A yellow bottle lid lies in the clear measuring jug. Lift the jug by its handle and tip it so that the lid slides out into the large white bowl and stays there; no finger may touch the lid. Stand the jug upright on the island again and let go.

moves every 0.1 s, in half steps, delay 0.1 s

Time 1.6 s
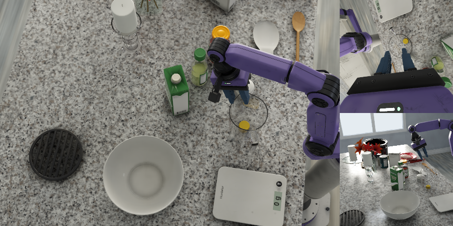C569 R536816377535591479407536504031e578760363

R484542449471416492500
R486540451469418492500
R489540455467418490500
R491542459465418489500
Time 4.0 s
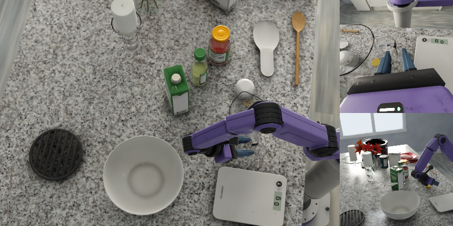C569 R550860359580558514517500401031e548775353

R526518504
R516512503
hold
hold
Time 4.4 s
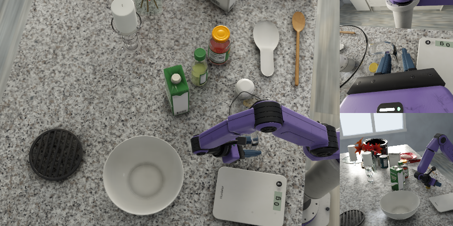C569 R554862360580558514517500401031e548775353

R498500500500500500469
hold
hold
hold
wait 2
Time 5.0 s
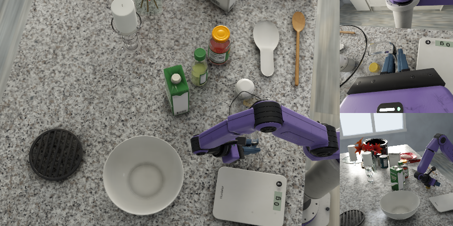C569 R553862360580558514517500402013e548775353

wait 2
R500488498
R498472498
R490448497500506500500
R479428492500516500500
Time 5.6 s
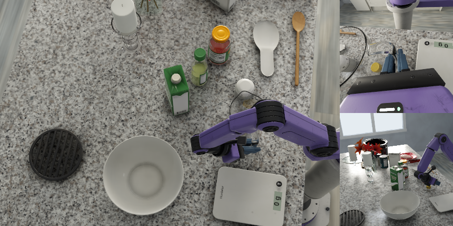C569 R553858359580558513517499401013e552772354

R473424486498532498500
R469432482496544498500
R468444480492550499500
R468454480490552501500
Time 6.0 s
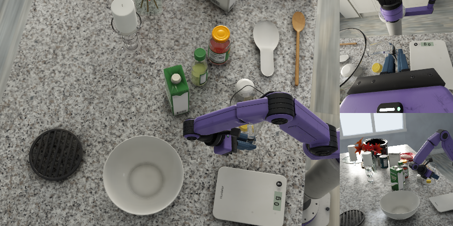C569 R547842356580559490490497401013e556770359

R466460480490552503500
R464464481490552503500
R462466481490550505500
R463468483488550507500
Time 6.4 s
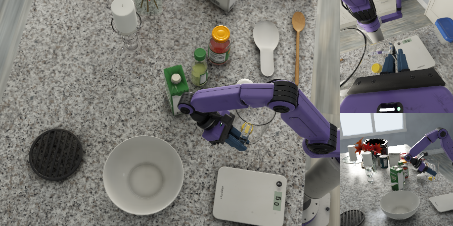C569 R539834351568558454452488413013e559768366

R463468485489550509500
R461470485489550511500
R457470485491550513500
R455472485491550513500
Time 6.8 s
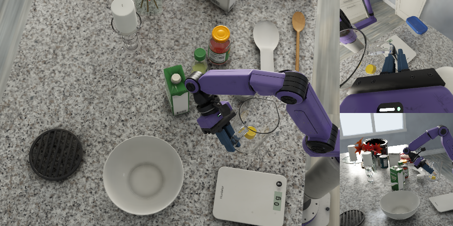C569 R530827348540557428424476439013e566765369

R455472487491548517500
R455472487491546519500
R453472489494546521500
R451472490494546523500e544486471
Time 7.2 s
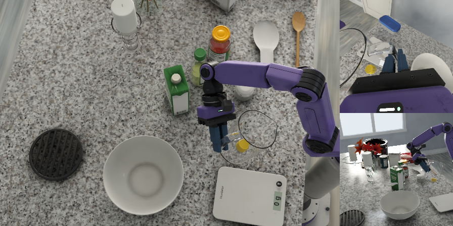C569 R520820345503554416412461472012e575761367

R449472492496544526500
R447472492498542528500
R447472492502540530500
R447474492504536530500
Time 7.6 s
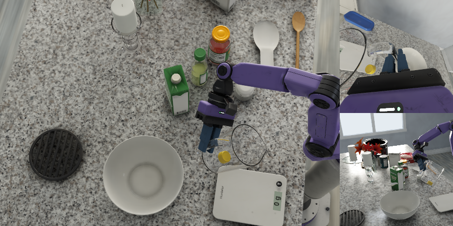C569 R508814343464547420418442503012e585758360

R458480495504526524500
R472486498501516516500
R486492499501508508500
hold
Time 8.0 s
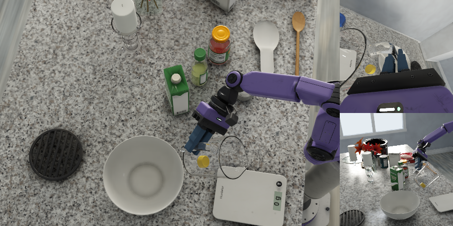C569 R500810342443541429431430516012e588758356

hold
hold
R490494499503502508500
R474488496505506518500
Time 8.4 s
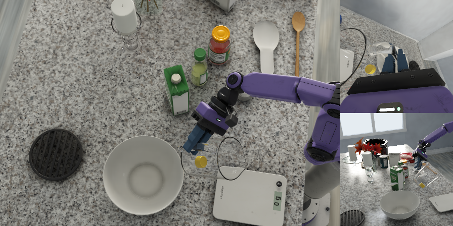C569 R499810341441540430433428515012e588758356

R453480489508508531500
R437476487511506543500
R433478485512502549500
R435482485514500551500
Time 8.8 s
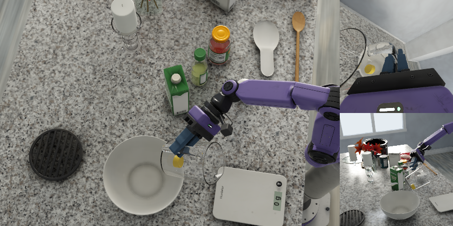C569 R487805338428525435458410511012e583759355

R441488484514500551500
R447494488514500549500
R455502491513500543500
R463508491511500541500
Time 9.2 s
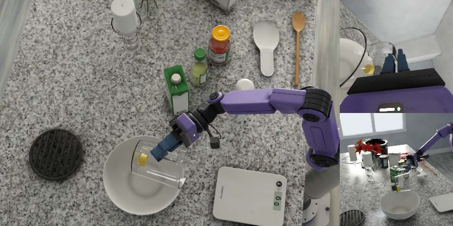C569 R475804335423504436494400501012e571763356

R471514492511500539500
R475518494511500535500
R479522494511500535500
R486526495509500535500
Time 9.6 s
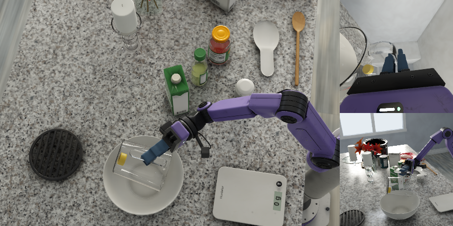C569 R469808334425486436523403494012e559770357

R490532497509502535500
R494534496510502531500
R498528498508500523500
R500518500505498516500
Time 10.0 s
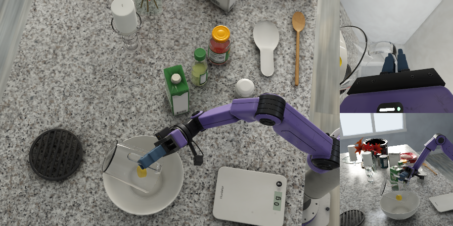C569 R467815333429473435545411488012e549778359

R500508500503500510500
hold
R500500500
hold
hold
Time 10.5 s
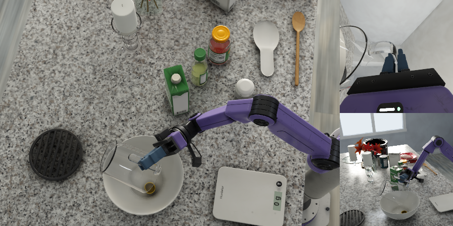C569 R467816333430471435548413487012e547780359

hold
R500486500497500490500
R502470502494500476500
R510460503489498461500
R518454505484498449500
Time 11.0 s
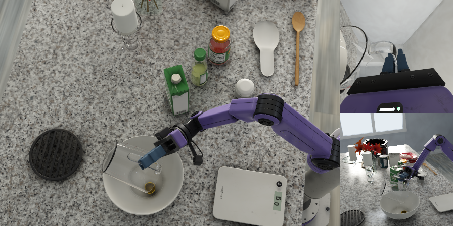C569 R468812333427478435536407490012e555773358

R529458508484500443500
R541468511484500441500
R553482514482500441500
R561496515482500441500
